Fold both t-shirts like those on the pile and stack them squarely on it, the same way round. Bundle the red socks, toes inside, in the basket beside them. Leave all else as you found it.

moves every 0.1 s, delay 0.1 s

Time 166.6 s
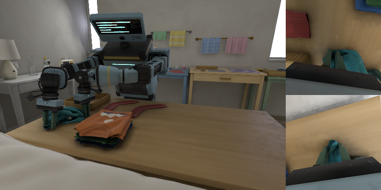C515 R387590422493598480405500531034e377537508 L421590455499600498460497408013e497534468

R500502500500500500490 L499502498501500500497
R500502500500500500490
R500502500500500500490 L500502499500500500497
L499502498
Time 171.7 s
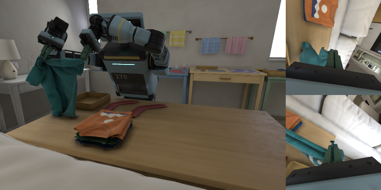C515 R373511452480575437416454472006e343508538 L429511440480575437477434429002e513492467

hold
R500500500
hold
L500500500
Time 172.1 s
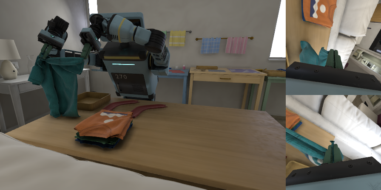C515 R373511453479575437416453472006e343508538 L429511440480574436477433429002e513492467

hold
hold
hold
hold
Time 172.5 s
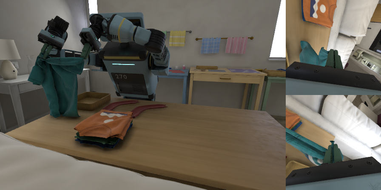C515 R373511453479575437416453472006e343508538 L429511440480574436477433429002e513492467

hold
hold
hold
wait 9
R500495500499499501500 L500496499499500500500
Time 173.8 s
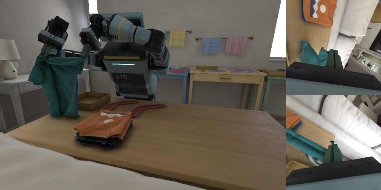C515 R373511453479575437416453472006e343508538 L429511440480574436477433429002e513492467

R502488500498498502500 L500492498498500501500
R504481500496498503500e502488501 L500487498496500502500
R505476499495498504500 L501484496495500502500
R506473499495497505500 L501483496494500502500
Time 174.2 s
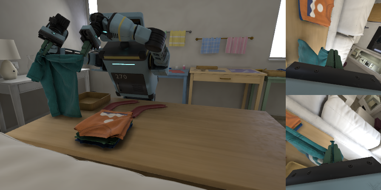C515 R374505452478571433419449472006e343506538 L429506439478571434478430432002e514491468

R507474498495497505500 L502483496494500502500
R507475498495497505500 L503483496495500502500
R508475498494497505500 L503483497495500501500
R508475497494497505500 L503483498494500501500
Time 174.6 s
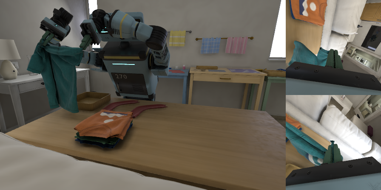C515 R377493452476564427424441473006e346501537 L430499437476565428480424438002e515488468

R509475497495497505500 L504483498494500502500
R510475497495498505500 L506484498495500502500
R510476497495498505500 L507484497495500502500
R511477497495498506500 L508484497495500502500
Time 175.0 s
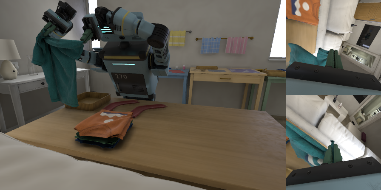C515 R381482450475556421429434475006e349496535 L432492436475559423482419444002e517485469

R512476497495498506500 L509484497495500502500
R513477496495498506500e510486497 L510484497495500501500
R513477496495498505500e509486498 L512485496495500501500e512493503
R512480496495498505500 L511487497496500501500
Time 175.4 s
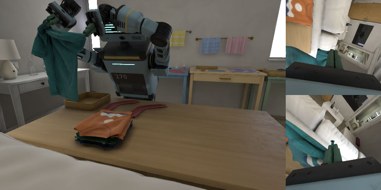C515 R386472448473548417436426478006e353491533 L436485435473552419484415450002e521483469

R511484497496498504500 L509489497496500502500
R508488498497498503500 L506492497
R505491498498499502500 L504495498498500500500
L503497500
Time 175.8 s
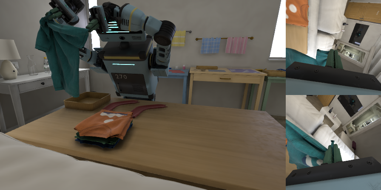C515 R391465447473542414441422480006e356487532 L440480433472548417485412455002e526482470

L501499500
hold
hold
hold
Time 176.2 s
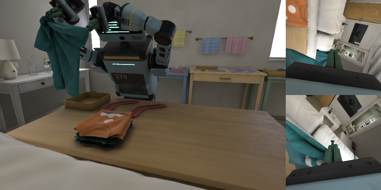C515 R391465447472542414441422481006e357486531 L440480433473547416485412455002e526481470

hold
hold
hold
hold
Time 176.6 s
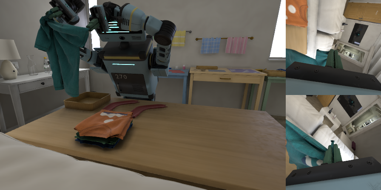C515 R391465447472542414441422481006e357486531 L440480433473547416485412455002e526481470

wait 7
B500501500
B500503500
B500506500
B500508500
